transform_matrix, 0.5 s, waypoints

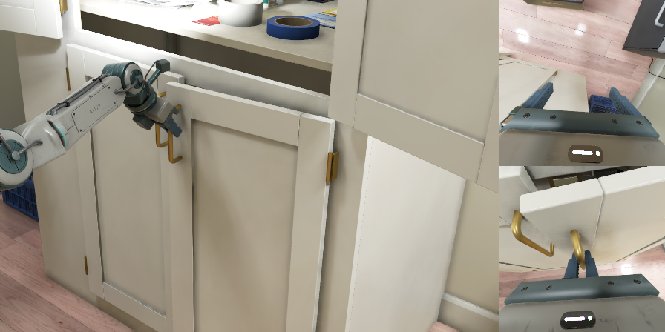R 592 -428 811, 65 -14 -74, -21 -98 0, 11. L 599 240 736, 0 0 -100, 0 100 0, 110. Camera -563 -1242 1406, 79 42 -44, 48 -88 3
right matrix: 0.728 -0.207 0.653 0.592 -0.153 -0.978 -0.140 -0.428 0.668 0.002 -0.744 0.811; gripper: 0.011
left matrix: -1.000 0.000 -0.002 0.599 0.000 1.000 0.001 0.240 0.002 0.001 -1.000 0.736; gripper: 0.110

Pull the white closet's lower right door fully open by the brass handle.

right matrix: 0.738 0.093 0.668 0.478 0.070 -0.996 0.062 -0.450 0.671 0.001 -0.741 0.812; gripper: 0.000
left matrix: -1.000 0.000 -0.001 0.599 0.000 1.000 0.002 0.240 0.001 0.002 -1.000 0.737
